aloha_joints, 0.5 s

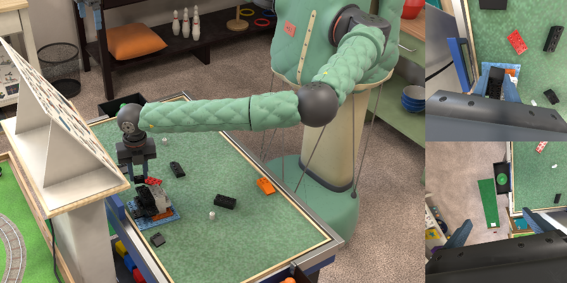R joints 104 59 -86 97 -81 105 -140, 774 -411 370, 0 0 -100, 0 100 0, 110. L joints 97 29 -106 79 98 -79 117, 925 136 113, 0 0 -100, -93 36 0, 30. Torso joints 559. Base. Camera 1488 1255 1198, -48 -63 -61, -80 60 1
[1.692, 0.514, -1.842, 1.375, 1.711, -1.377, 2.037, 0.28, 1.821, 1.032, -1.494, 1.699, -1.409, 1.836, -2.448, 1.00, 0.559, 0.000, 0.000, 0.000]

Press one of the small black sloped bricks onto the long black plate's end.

[1.685, 0.528, -1.856, 1.370, 1.709, -1.362, 2.177, 0.00, 1.823, 1.031, -1.494, 1.698, -1.408, 1.838, -2.448, 1.00, 0.557, 0.000, 0.000, 0.000]
